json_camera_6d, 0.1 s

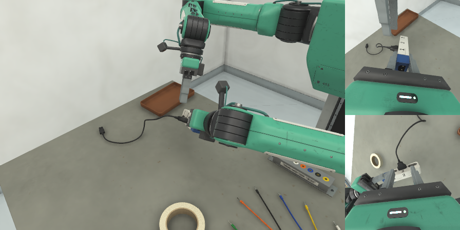R 33 -53 754, -17 97 18, -1 -18 98, 45. L 73 19 710, -26 -3 97, 93 26 26, 30. Camera 599, -6 -79 -61
{"right": {"position": [0.033, -0.053, 0.754], "rotation": [-0.986, -0.162, -0.043, -0.013, -0.184, 0.983], "gripper": 0.045}, "left": {"position": [0.073, 0.019, 0.710], "rotation": [0.261, -0.964, 0.042, 0.930, 0.263, 0.256], "gripper": 0.030}}

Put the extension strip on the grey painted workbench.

{"right": {"position": [0.035, -0.061, 0.767], "rotation": [-0.986, -0.120, 0.113, 0.133, -0.169, 0.977], "gripper": 0.045}, "left": {"position": [0.075, 0.015, 0.717], "rotation": [0.339, -0.940, 0.039, 0.900, 0.336, 0.278], "gripper": 0.000}}
